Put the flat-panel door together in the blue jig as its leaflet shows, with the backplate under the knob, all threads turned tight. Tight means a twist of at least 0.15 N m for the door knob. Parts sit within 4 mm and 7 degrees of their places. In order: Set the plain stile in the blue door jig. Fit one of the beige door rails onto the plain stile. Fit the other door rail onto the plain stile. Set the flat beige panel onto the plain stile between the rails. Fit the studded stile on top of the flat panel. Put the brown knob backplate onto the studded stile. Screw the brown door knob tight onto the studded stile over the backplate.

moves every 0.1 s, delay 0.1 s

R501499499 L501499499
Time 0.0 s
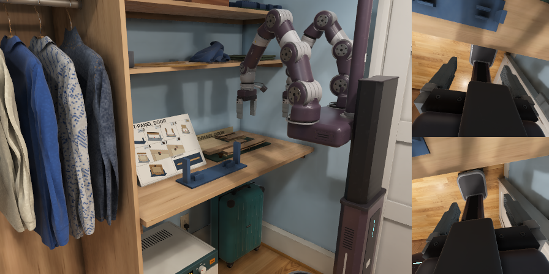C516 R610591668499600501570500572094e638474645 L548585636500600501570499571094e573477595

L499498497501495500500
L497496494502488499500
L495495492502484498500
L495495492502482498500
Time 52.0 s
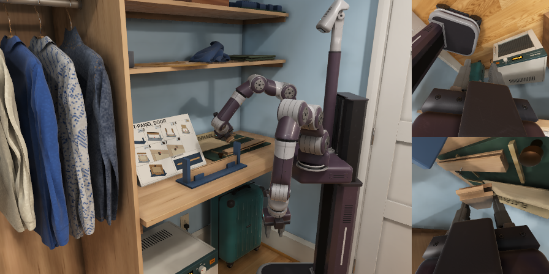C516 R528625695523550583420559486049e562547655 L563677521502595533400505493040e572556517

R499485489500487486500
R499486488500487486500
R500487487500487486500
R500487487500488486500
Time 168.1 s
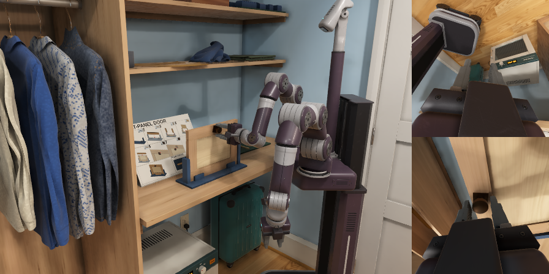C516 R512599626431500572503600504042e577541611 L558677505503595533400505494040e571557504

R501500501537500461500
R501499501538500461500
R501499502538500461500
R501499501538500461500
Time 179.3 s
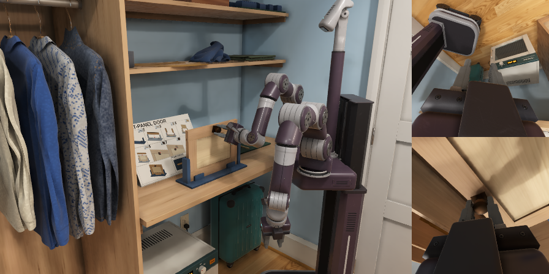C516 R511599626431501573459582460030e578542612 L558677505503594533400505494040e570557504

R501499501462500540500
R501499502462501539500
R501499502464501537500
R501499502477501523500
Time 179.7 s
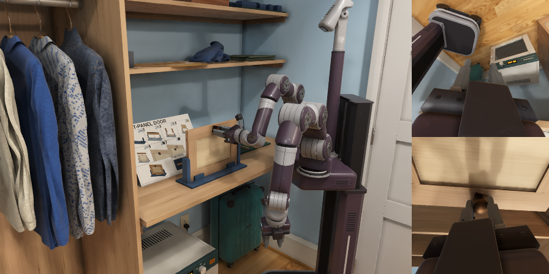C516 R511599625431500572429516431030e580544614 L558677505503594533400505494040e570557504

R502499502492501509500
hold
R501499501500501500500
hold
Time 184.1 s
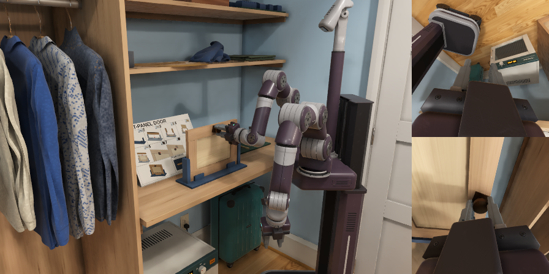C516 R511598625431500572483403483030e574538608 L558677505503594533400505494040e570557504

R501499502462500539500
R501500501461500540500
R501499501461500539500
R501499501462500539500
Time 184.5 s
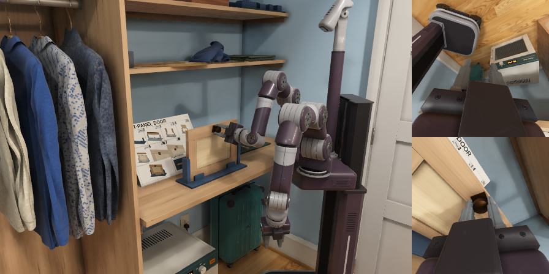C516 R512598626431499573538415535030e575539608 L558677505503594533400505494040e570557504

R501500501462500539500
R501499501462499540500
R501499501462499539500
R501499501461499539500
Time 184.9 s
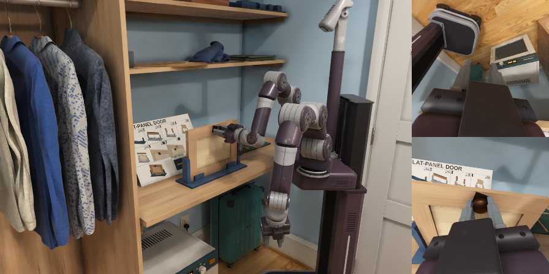C516 R512598626431499573571478567030e575540609 L558677505503594533400505494040e570557504

R501499501461500540500
R501499501462500540500
R500499501462500540500
R501499501462500540500
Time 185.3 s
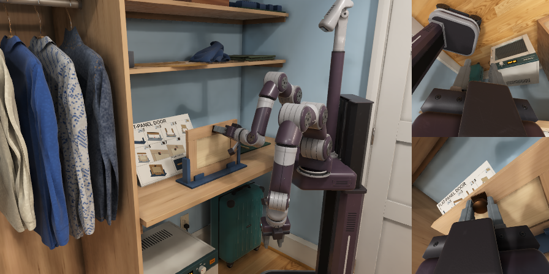C516 R512598626431500573561556557030e576540610 L558677505503594533400505494040e570557504

R501499501462500540500e500501501
R501499501462500540500
R501499501462500540500
R501499502462500540500
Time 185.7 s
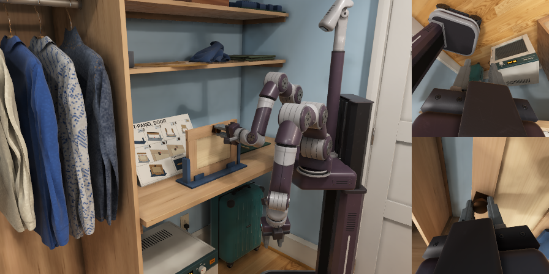C516 R511598625431500573513599512030e577541611 L558677505503594533400505494040e570557504

R501499502465500537500
R501499502478500524500
R502499501491500509500
hold
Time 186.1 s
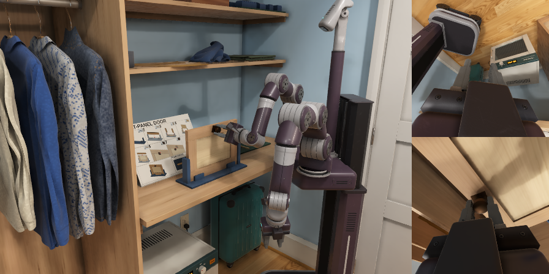C516 R511598626431500572465587467030e578542612 L558677505503594533400505494040e570557504

hold
hold
R501499501497501504500
R501499501493501508500
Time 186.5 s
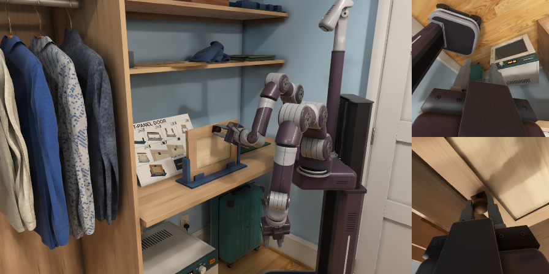C516 R511598626431500572464586465030e578542612 L558677505503594533400505494040e570557504

R501499501491500510500
R501499501490500510500
R501499501490500510500
R501499502491500510500
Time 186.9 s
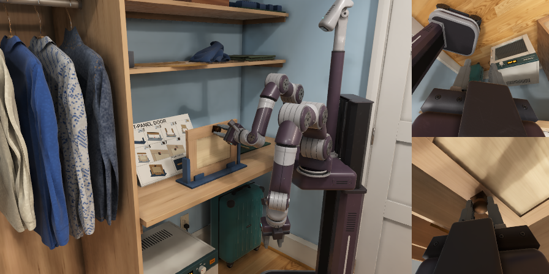C516 R511598626431500572453576455030e578542612 L558677505503594533400505494040e570557504

R501499502491500511500
R501499501490500510500
R501499501490500510500
R501499501491500510500
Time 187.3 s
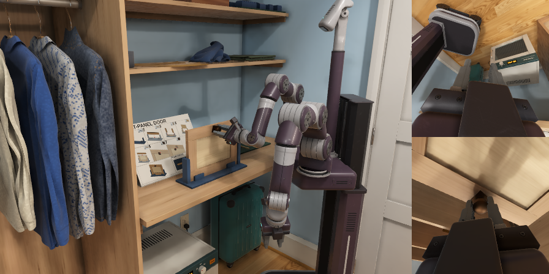C516 R511598626431500572443562445030e579543613 L558677505503594533400505494040e570557504

R501499501491501510500
R501499501491501509500
R501499501493500508500
R501499501501500499500
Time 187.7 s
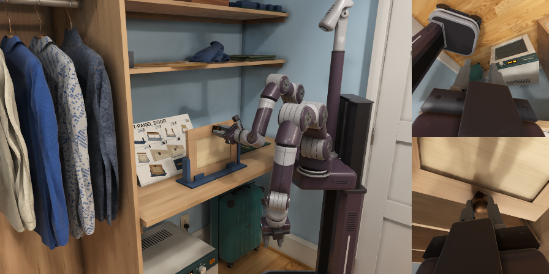C516 R511598626431500572435545438030e579543613 L558677505503594533400505494040e570557504

hold
hold
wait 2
R501499501501500500514
R501499501504500497500
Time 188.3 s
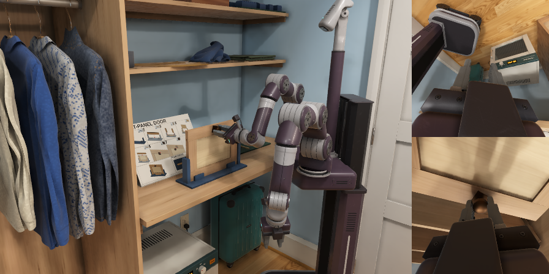C516 R511598625431500572436546439030e579543613 L558677505503594533400505494040e570557504

R501499501517500484500
R501499501531500469500
R501499501538500462500
R501499502536500463500
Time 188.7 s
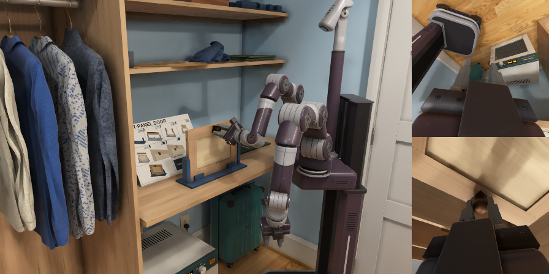C516 R511598625431500572450573453034e578543612 L558677505503595533400505494040e570557504

R497499505523500477500
R494499509509500491500
R494499509
R496499506
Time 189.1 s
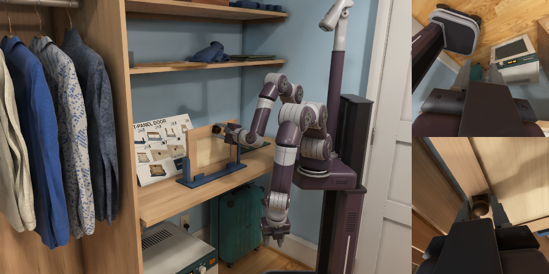C516 R510598627431499572481597483044e577542612 L558677505503594533400505494040e570557504

R498499504
hold
hold
R501500501500500500487
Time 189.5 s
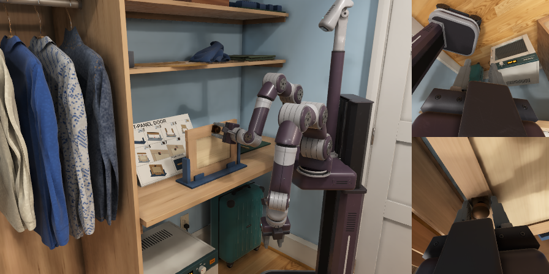C516 R508598629431499572481597483044e576542613 L558677505503594533400505494040e570557504

hold
hold
R501499501
R501499501500500499500
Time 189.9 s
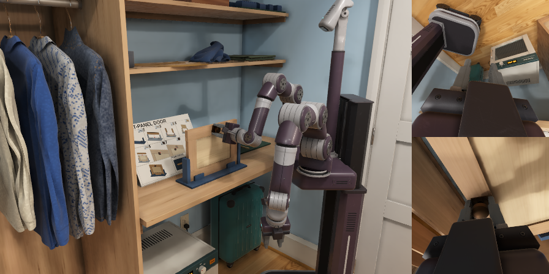C516 R508598629431499572481597483034e576542613 L558677505503594533400505494040e570557504

R501499501505500495497
R501499501510500490500
R501499501513500487500
R501499501513500487500
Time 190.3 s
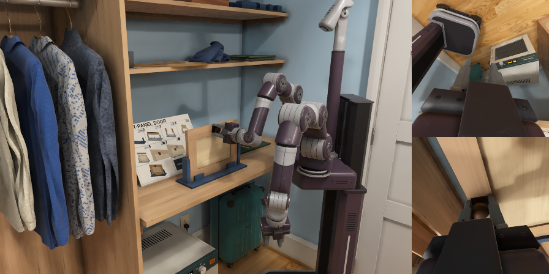C516 R508598629431499572491599492034e576542613 L558677505503594533400505494040e570557504

R501499501508500492500
R501499501503500497510
R501500501500500499508
hold
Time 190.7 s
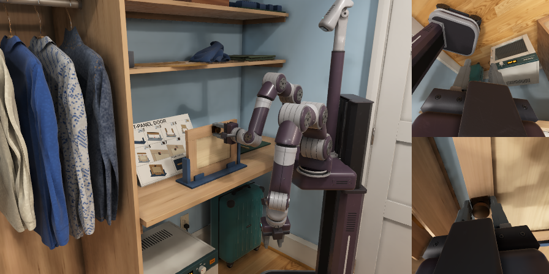C516 R508598628431499572501600502044e575541613 L558677505503594533400505494040e570557504

hold
R502499501
R505499497
R508499494
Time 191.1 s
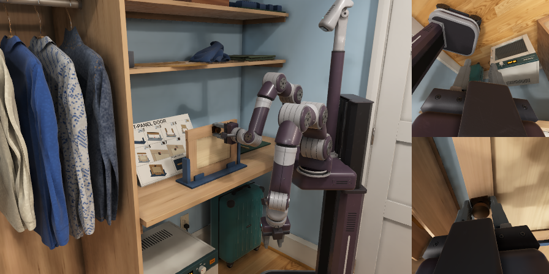C516 R509598628431500572502600502042e576541613 L558677505503594533400505494040e570557504

R507499496
hold
hold
R501500501500500501460
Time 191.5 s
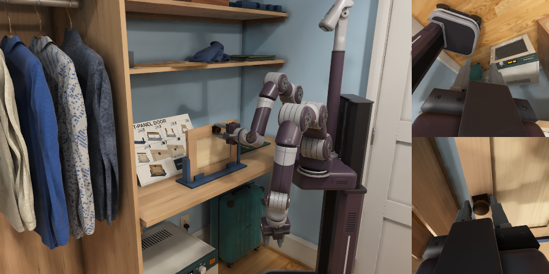C516 R510598626431500572502600502042e577541612 L558677505503594533400505494040e570557504

R501500501500500501460
R501499501500500500490
R501499501500500499490
R501499501500500500490
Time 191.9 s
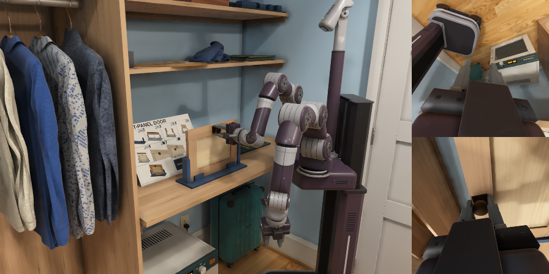C516 R510598626431499572501600502031e577541612 L558677505503594533400505494040e570557504

hold
hold
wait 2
R501499501496500504500
R501499501492500508500
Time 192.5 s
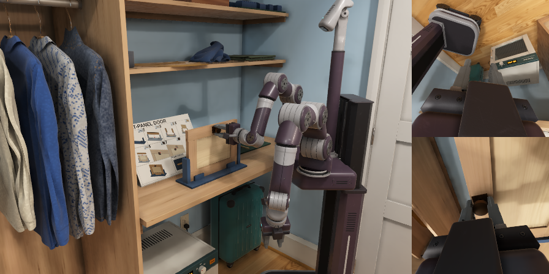C516 R510598626431499572501600502031e577541612 L558677505503594533400505494040e570557504

R501499501490500510500
R501499501490500511500
R501499501490500511500
R501499501490500510500
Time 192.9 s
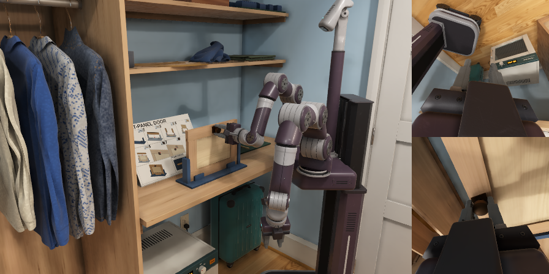C516 R510598626431499572488599489031e577542612 L558677505503594533400505494040e570557504

R501499501490500510500
R501499501490500511500
R501499501490500511500
R501499501490500510500
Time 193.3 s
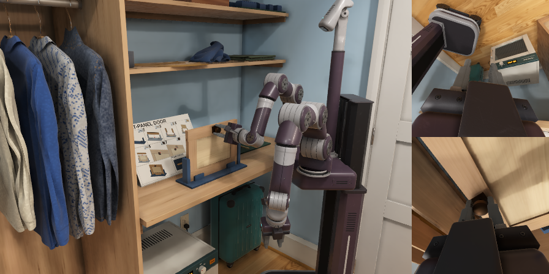C516 R510598626431499572473593475031e577542612 L558677505503594533400505494040e570557504

R501499501490500510500
R501499501490500510500
R501499501492500508500
R501499501495500506500
